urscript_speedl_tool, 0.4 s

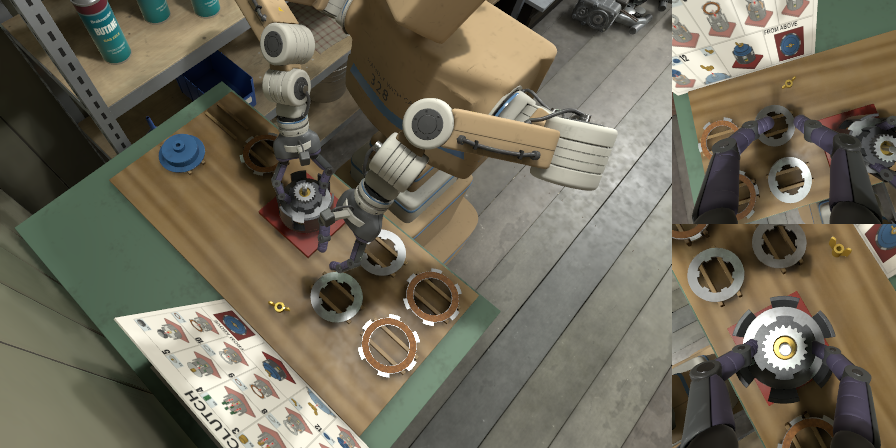R -48 866 492, 12 88 -45, -97 0 -26, 55, tips 0 -35 145, 0 36 146. L 4 780 319, -42 87 -27, -53 1 85, 22, tips 0 20 146, 0 -19 147. Base. Camera 970, 2 90 44, 100 -2 0

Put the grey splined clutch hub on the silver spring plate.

speedl(in_tool([-0.008, -0.002, 0.014, -0.08, 0.01, -0.02]), a=5) # right
rq_move(174) # right
set_thumb([0.000, 0.000, 0.000]) # right
set_index([0.000, 0.000, 0.000]) # right
speedl(in_tool([0.000, 0.001, -0.001, 0.00, 0.00, 0.00]), a=5) # left
rq_move(210) # left
set_thumb([0.000, 0.000, 0.000]) # left
set_index([0.000, 0.000, 0.000]) # left
set_base([0.000, 0.000, 0.000])
